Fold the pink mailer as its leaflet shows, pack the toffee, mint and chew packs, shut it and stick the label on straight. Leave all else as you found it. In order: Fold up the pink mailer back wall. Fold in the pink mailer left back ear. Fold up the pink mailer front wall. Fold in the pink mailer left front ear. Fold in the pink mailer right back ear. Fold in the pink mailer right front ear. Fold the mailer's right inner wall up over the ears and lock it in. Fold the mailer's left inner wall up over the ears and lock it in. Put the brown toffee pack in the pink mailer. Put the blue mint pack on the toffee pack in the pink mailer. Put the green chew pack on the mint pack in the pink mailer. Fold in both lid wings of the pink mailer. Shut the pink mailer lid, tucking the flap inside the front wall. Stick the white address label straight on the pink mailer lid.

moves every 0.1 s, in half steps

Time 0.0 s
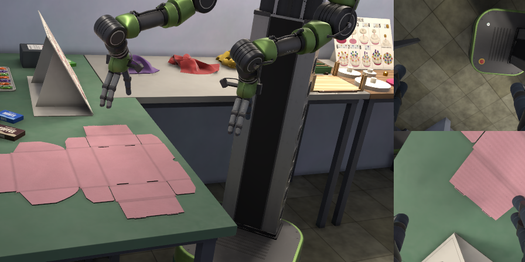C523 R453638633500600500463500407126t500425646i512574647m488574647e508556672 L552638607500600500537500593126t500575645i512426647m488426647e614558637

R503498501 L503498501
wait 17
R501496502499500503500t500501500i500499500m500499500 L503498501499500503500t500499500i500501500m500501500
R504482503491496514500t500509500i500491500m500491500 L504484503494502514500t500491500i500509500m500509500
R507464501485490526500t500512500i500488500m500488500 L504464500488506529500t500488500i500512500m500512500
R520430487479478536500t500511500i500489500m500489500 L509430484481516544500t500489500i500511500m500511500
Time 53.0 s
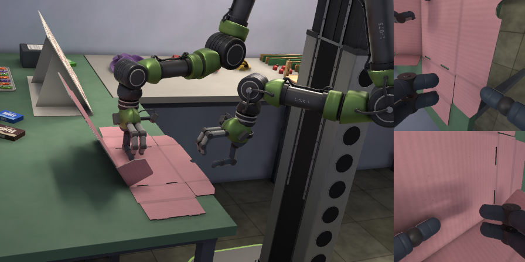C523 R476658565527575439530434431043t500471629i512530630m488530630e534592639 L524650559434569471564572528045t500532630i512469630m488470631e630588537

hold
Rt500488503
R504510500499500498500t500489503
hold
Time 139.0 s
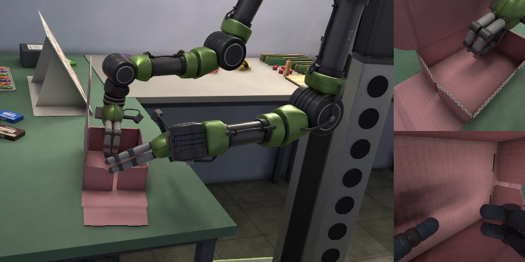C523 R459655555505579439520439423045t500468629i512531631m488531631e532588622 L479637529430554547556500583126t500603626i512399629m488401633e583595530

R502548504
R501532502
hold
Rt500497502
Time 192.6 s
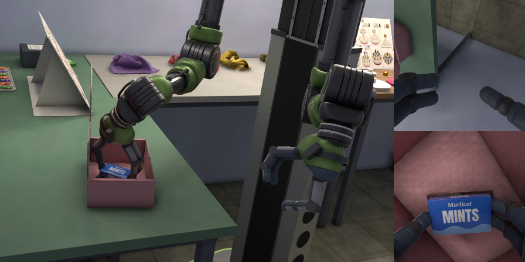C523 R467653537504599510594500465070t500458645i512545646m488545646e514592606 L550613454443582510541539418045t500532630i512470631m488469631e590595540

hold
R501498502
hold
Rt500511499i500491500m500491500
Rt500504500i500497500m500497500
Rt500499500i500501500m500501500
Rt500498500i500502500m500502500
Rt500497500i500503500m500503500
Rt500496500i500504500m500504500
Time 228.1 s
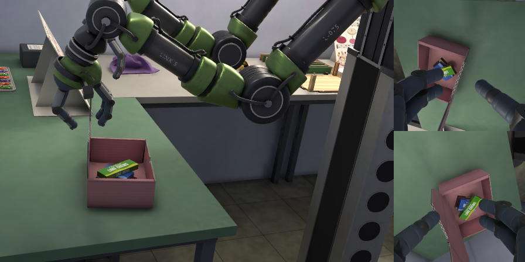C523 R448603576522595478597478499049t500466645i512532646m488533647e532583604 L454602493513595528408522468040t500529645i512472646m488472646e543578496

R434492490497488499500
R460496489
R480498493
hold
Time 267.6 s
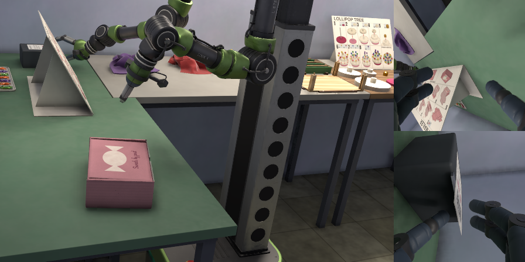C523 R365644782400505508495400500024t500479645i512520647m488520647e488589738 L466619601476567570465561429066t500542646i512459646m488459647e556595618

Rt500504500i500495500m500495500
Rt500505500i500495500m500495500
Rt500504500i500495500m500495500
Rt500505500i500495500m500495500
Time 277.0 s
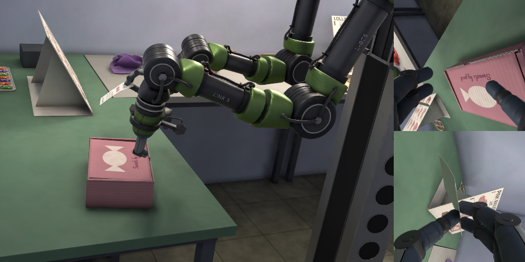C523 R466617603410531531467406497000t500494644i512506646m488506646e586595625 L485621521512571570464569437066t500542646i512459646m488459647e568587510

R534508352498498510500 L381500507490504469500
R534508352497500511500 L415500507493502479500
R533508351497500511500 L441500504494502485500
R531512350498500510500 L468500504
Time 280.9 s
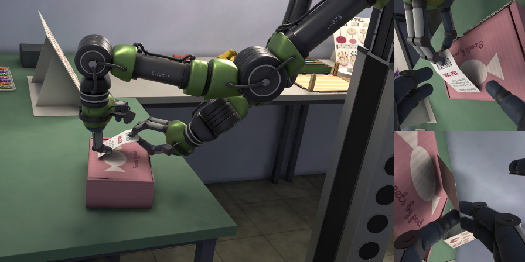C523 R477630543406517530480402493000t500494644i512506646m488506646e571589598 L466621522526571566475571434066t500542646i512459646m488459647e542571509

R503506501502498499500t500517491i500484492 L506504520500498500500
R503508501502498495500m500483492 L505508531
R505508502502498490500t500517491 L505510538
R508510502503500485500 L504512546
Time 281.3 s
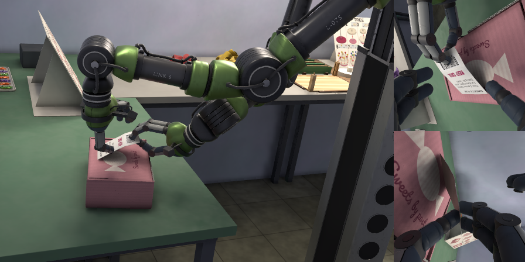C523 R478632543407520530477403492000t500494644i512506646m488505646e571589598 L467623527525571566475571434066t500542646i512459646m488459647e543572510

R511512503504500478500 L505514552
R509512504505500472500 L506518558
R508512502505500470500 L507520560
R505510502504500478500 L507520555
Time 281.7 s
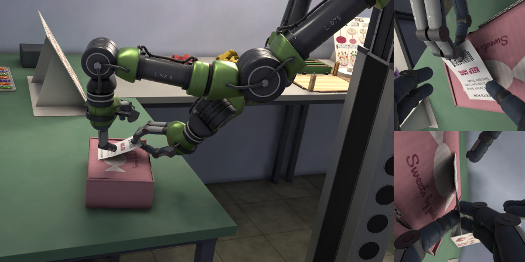C523 R479635543410533530463408490000t500494644i512506646m488505646e569589597 L467626536525571566475571434066t500542646i512459646m488459647e544573514

L505514538
hold
hold
hold
hold
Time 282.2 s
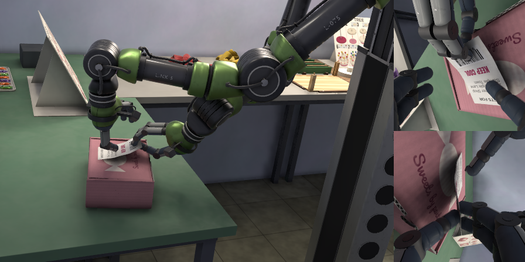C523 R479635543412536531460409489000t500494644i512506646m488505646e568588596 L467628540525571566475571434066t500542646i512459646m488459647e545574516

R503500501501500493500 L498500508489502492500
R503504501502500483500 L492504518478506485500
R500508500503500476500 L490510532471508479500
R498510501505500470500 L493516542468510479500
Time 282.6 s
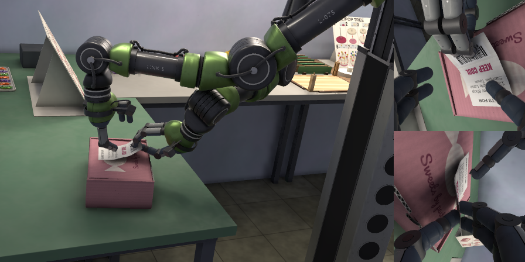C523 R480637543415543531451414488000t500494644i512506646m488505646e567587595 L466629542533575557479565427066t500542646i512459646m488459647e539569519

R499508503505500472500 L499520544474508482500
R501506502504500478500 L502520542483506489500
R503502501501500486500 L505522534490504494500
R503500501501500493500 L505522527
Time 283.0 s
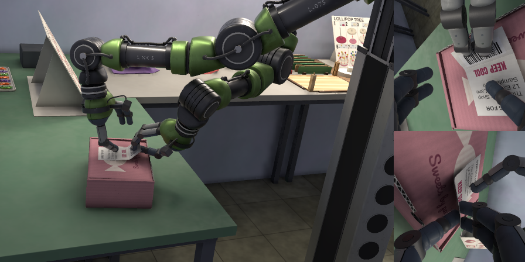C523 R479638543421553532441420486000t500494644i512506646m488505646e564586593 L466633549540578548481559422066t500542646i512459646m488459647e531560525

L504524516
L503522510
L505522504
L506522503
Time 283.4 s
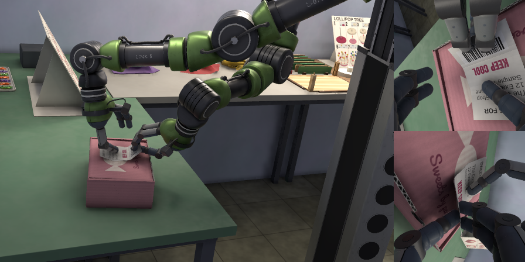C523 R480638543422553532441421486000t500494644i512506646m488505646e563586593 L466636550540578547480558421060t500536645i512459646m488459647e529556527

Lt500506501
L507518505t500509501
Lt500512501
Lt500514501
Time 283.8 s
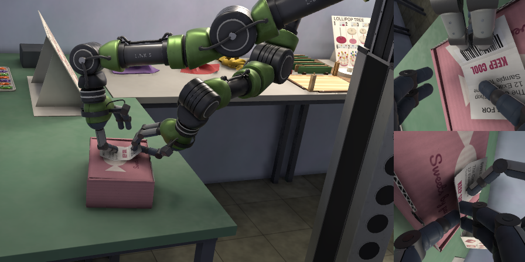C523 R480638543421553532441421486000t500494644i512506646m488505646e563585593 L465636550540579547480557420057t500533644i512459646m488459647e527554527

Lt500516502
Lt500518502
Lt500520502
Lt500521501
Lt500523501
Lt500524501
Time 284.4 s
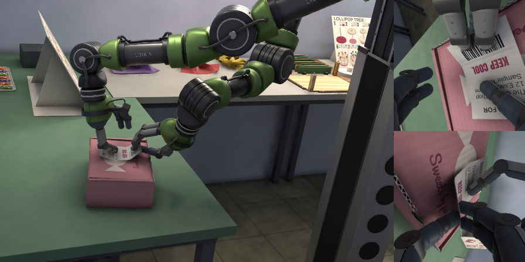C523 R480638543421553532441421486000t500494644i512506646m488505646e563585593 L465636550540579546480557420059t500535644i512459646m488459647e527554527

Lt500525501
Lt500526500
Lt500527500
Rt500510495i500490495m500489495 Lt500528499
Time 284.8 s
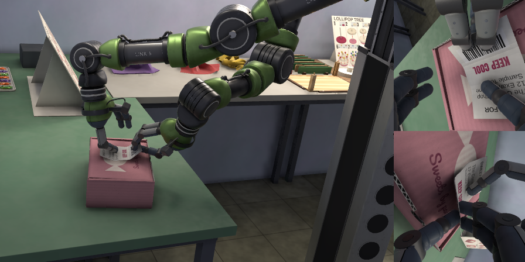C523 R480638544421553532441421486000t500494644i512506646m488505646e563585593 L465636550540579546480557420060t500536645i512459646m488459647e527553528

R497496499t500502499i500498499m500498499 Lt500529499
Rt500499500i500501500m500501500 Lt500530499
R495494498t500498500i500503500m500503500 Lt500531498
Rt500497500i500504500m500504500 Lt500531498
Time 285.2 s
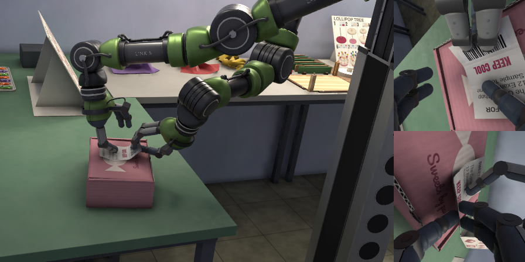C523 R479637543421553532441421486000t500492644i512508646m488507646e563585592 L465635550540579546480557420062t500538645i512459646m488459647e527553528

R500496500t500493500i500506500m500508500 Lt500532497
R504496500t500491500i500507500m500508500
R510494502t500490501 Lt500532497
R515492503t500492501i500504501 Lt500532497
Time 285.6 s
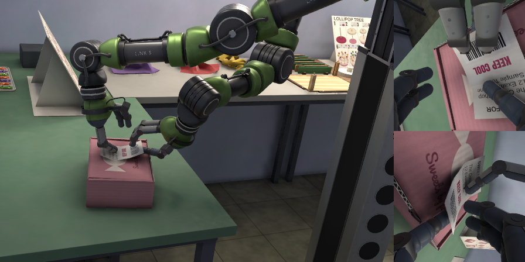C523 R479637543421553532441421486015t500482645i512514646m488515646e563585593 L465635551540579546480557420062t500539645i512459646m488459647e527553528

R526490506 Lt500533496
R540488511500498500500
R554484521499494503500t500500499 Lt500534496
R567478537499488507500t500501499 L508514498505500502500
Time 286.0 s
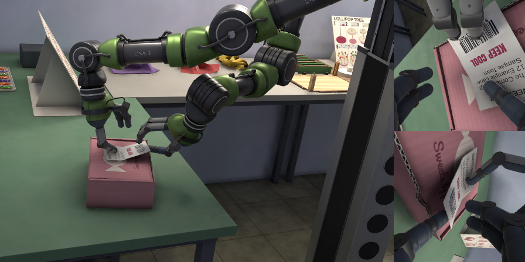C523 R485634545420552530443419485021t500478646i512516647m488516646e567588596 L465635550541579546481557420064t500540645i512459646m488459647e527553528

R563472559498478513500t500502499 L512500498506500503500t500533496
R559470584497472515500t500503499 L504488495511498508500
R555466607497468515500 L490478490519494519500
R553462624497468515500t500504498 L473474483523492531500
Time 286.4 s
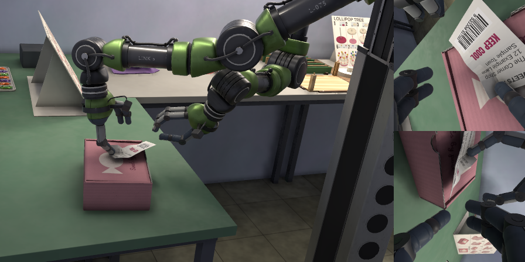C523 R492631556413547517451415480019t500480646i512516647m488516646e580594615 L465633550537578550480559422078t500554645i512459646m488459647e532561526

R532462628496466514500t500503500 L479488486525494530500t500517497
R515466626496470514500 L479502486522494524500t500508499
R503470616497474511500 L481516490t500500501
R498476598498480508500 L490528494t500495501
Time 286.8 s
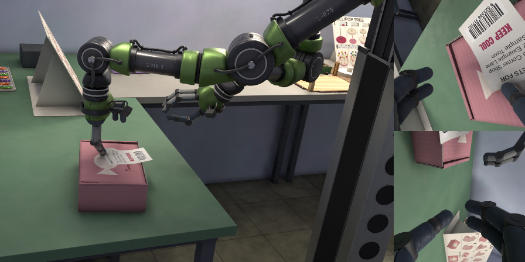C523 R496624578408540498462411474016t500483646i512516647m488516646e597594637 L461631548523577560474564428084t500560644i512459646m488459647e538567522

R497484574498486505500 L497536499t500493501
R496490552 L502538504505502502500t500493501
R497494529 L506536506t500496501
L508530507t500499501
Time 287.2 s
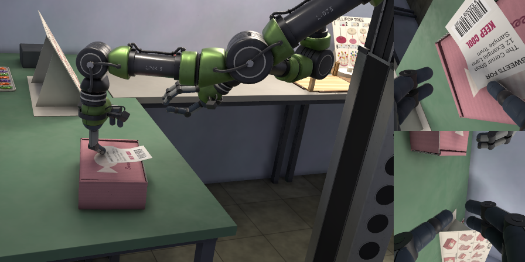C523 R496622587408539493464411473016t500483646i512516647m488516646e605592642 L459635547522577559473563428066t500542645i512459646m488459647e537566521

Lt500503501
R501500502 L511514508
L515496508t500508502
L528482510t500509502
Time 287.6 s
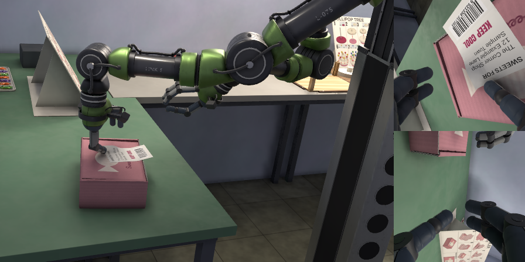C523 R495622587408538494465411473016t500483646i512516647m488516646e606592642 L460634548522577560473564428065t500541646i512459646m488459647e537567521

L555474514t500508501
L581474516
L597482516t500500499
L596496514t500496499
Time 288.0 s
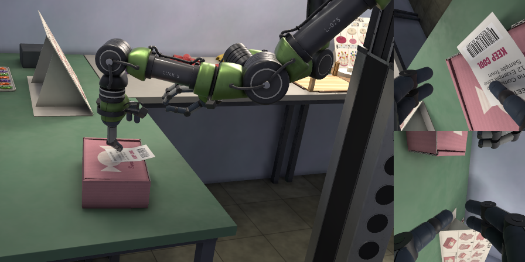C523 R495622587408538494465411473016t500483646i512516647m488516646e606592642 L472631550522576561473565429070t500547646i512459646m488459647e548577522

L574514510502500499500t500495499
L547526507
L524530503t500498500
L512530501
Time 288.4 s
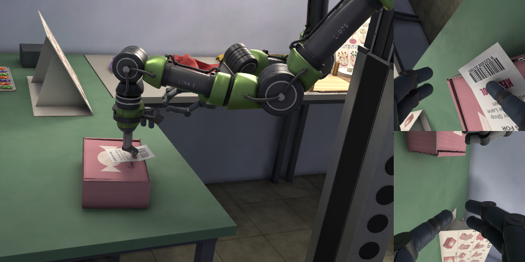C523 R495622587408538494465411473016t500483646i512516647m488516646e606592642 L479635551523576561473565429065t500541645i512459646m488459647e558582522

L504524500
L505520502
L506518503t500505501
L505508504t500508502
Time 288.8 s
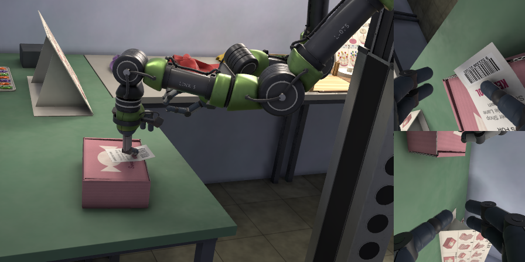C523 R496622587408538494465411472016t500483646i512516647m488516646e606592642 L479636551522576561473564429059t500535644i512459646m488459647e558582521

L505490504t500510502
L501470497t500512502
L492452477t500512501
L481440451
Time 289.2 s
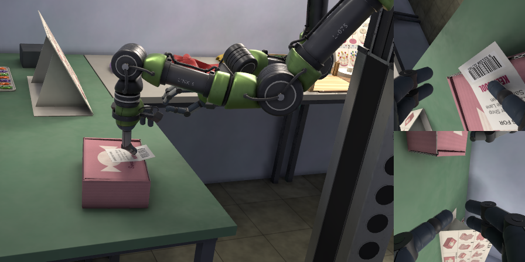C523 R495622587408539494464411473016t500483646i512516647m488516646e606592642 L478632549523576561473565429070t500547646i512459646m488459647e557582521

L473440428t500499499
L473452419t500495499
L476466426
L483480443t500497500
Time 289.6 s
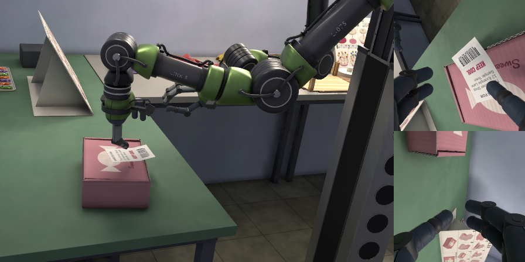C523 R495622587408538494465411473016t500483646i512516647m488516646e606592642 L474624537523575561474566429067t500543645i512459646m488459647e552579517

hold
L497494486
hold
hold
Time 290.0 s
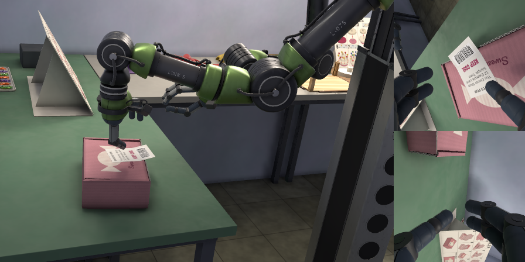C523 R495622587408538494465411473016t500483646i512516647m488516646e606592642 L473623534523576561474565429066t500542645i512459646m488459647e551578515

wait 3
R502500499
hold
hold
R505508475496494500500t500498500i500502500m500502500 L506500490
R508518448490488498500t500494500i500506500m500506500 L508500477502498499500
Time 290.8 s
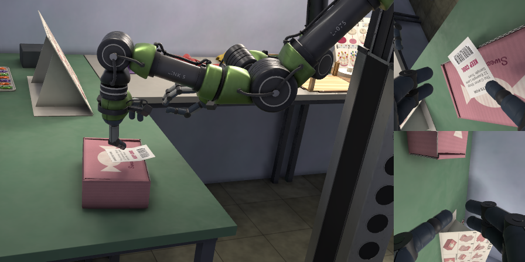C523 R496623585408538492465410473018t500482646i512517647m488517646e606592642 L473623533523576561474565429066t500542645i512459646m488459647e551578515

R514530416484482500500 L513500461
R516538394479478500500 L517500452504496500500
R514546382477474499500 L517500448504496500500
R508548380476472497500 L518500449504496498500
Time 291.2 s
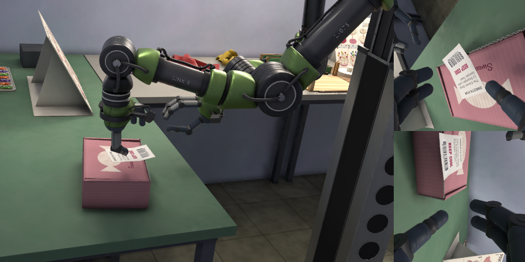C523 R497630567410537477468408479027t500477646i512522647m488522647e601593641 L475623526522574563475567430066t500542645i512459646m488459647e553580512

R500546394478474498500 L516498458504496498500
R494540412481478499500 L513500468
R493530436486484499500 L508498482
R494520455490488498500
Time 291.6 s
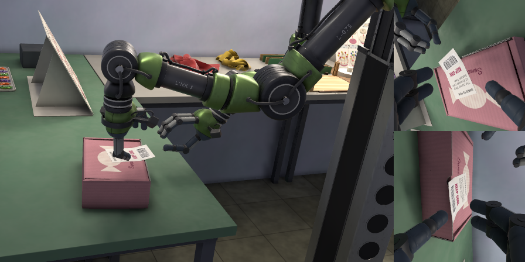C523 R496636553414535463469406485028t500477646i512522647m488522647e596594636 L477623521521573565477568431066t500542645i512459646m488459647e554580510

R497512477
R499506489
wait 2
R503498501
hold
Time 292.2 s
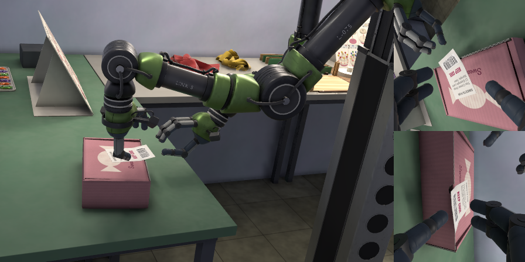C523 R496637550415534460469406485028t500477646i512522647m488522647e595594635 L477623521521573565477568431066t500542645i512459646m488459647e554580510

R495508503498502505500
R482526505493504513500
R473536505490504519500
R470534498491502521500
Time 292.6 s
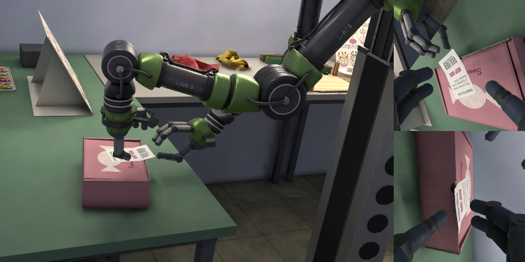C523 R493641551412527461475404489028t500477646i512522647m488522647e595594634 L477623521521573565477568431066t500542645i512459646m488459647e554580510

R470524491493500517500
R471514488
R476506488
R482502492
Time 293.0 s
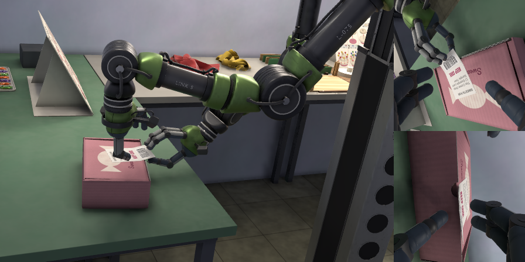C523 R488644549411521460481402491028t500477646i512522647m488522647e592595631 L477623521521573565477568431066t500542645i512459646m488459647e554580510

hold
hold
R500500500
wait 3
R500498500t500505500i500494500m500495500
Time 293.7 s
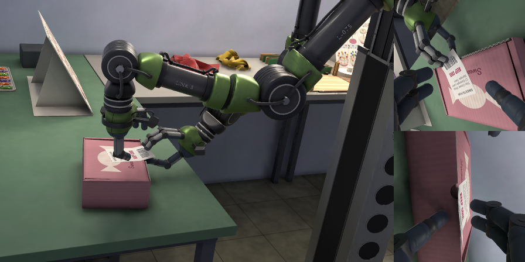C523 R487644548411521460481402491027t500477646i512522647m488522647e591595630 L477623521521573565477568431066t500542645i512459646m488459647e554580510

hold
R500498500t500505500m500495500
Rt500505500i500494500m500495500
Rt500505500i500494500m500495500
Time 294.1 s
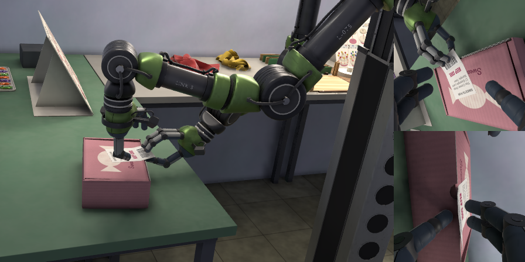C523 R486644548411521460481402491016t500483646i512516647m488516647e591595630 L477623521521573565477568431066t500542645i512459646m488459647e554580510

Rt500505500i500494500m500495500
Rt500505500i500494500m500495500
Rt500505500i500494500m500495500
Rt500506500i500494500m500495500
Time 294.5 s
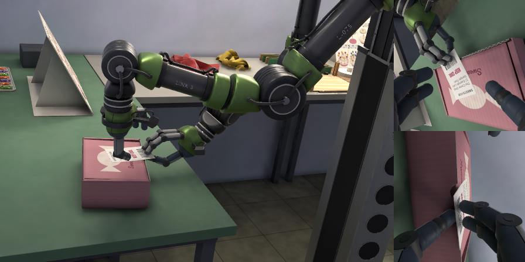C523 R487644548411521460481402491002t500489646i512508647m488510647e591595630 L477623521521573565477568431066t500542645i512459646m488459647e554580510

Rt500506500m500495500
Rt500501499i500498499m500499499
R500498500499500498500t500506497i500494497m500496498
R500494500503500489500t500512494i500489495m500491496
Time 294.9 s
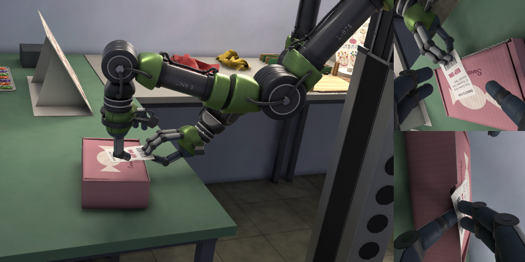C523 R486644548411522460480402491000t500491645i512506647m488507646e591595630 L477623521521573565477568431066t500542645i512459646m488459647e554580510

R500490500509500479500t500516492i500487494m500489495
R497486499515500469500
R496484497518500461500i500487494m500489495
R495482498519500458500
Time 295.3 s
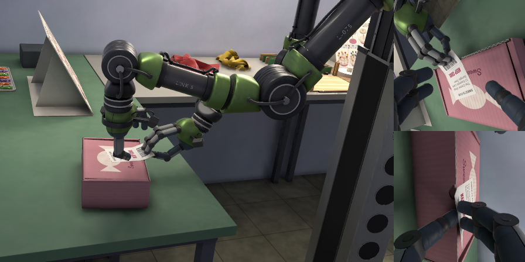C523 R486642548416540463464408484000t500493645i512505647m488506646e589595627 L477623521521573565477568431066t500542645i512459646m488459647e554580509

R494480497517500459500
R494478497517500464500
R494478497513500470500
R497484499509500479500i500487494
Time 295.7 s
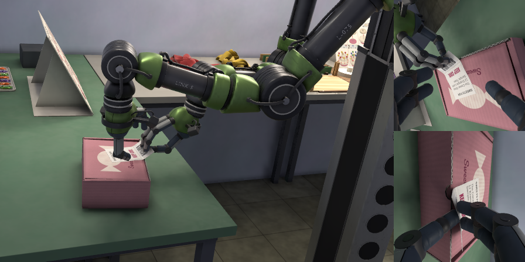C523 R485639548426559467446419477000t500494644i512504646m488506646e582595621 L477623521521573565477568431066t500542645i512459646m488459647e554580510

R499490498
R500494500
hold
hold
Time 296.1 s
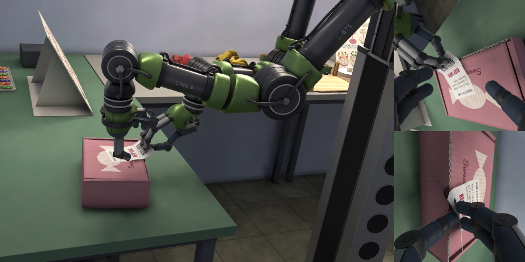C523 R485638548428561468444421475000t500494644i512504646m488506646e580594619 L477623521521573565477568431066t500542645i512459646m488459647e554580510

hold
R501496502499500503500
R500490500498500505500
R500486500498500508500
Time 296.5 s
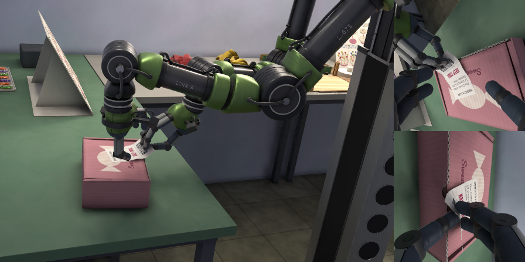C523 R485638548427560468445420476000t500494644i512503646m488506646e580594619 L477623520521573565477568431066t500542645i512459646m488459647e554580510

R500486500496500509500
R500486500496500509500t500512494i500492496m500488495
R500486500496500509500
hold
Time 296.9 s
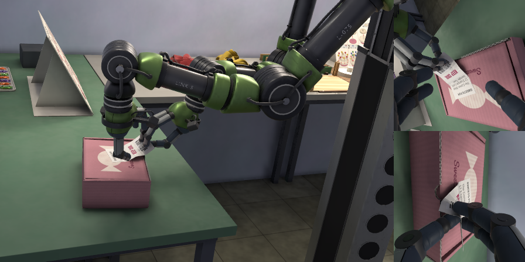C523 R484635547424556466449417477000t500494644i512501645m488506646e581595620 L477623520521573565477568431066t500542645i512459646m488459647e554580510

R503492501497500504500
Ri500494497m500488494
hold
hold
